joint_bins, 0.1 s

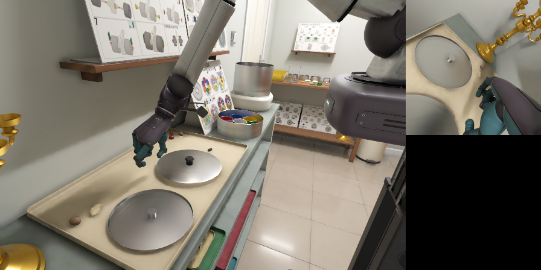R joints -6 64 1 89 -103 -34 30, 563 164 62, 16 -2 -99, 11 99 0, 31, tips 16 16 107, 16 78 107, 6 44 74, -10 40 66, -21 39 60. Torso joints 864. Base. Camera 199 620 400, 38 -84 -40, -90 -43 4

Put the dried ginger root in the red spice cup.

119 133 127 116 119 124 136 81 128 128 128 128 128 128 128 128 128 128 128 128 128 128 128 128 128 128 128
